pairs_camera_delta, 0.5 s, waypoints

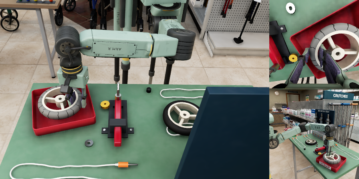R -199 45 840, -4 73 68, -99 -13 8, 27. Camera 670, 6 -73 -68

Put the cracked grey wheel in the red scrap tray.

position x=-1 y=+22 z=+20 rotation rx=+0.0 ry=-0.3 rz=+0.3 grip=-9
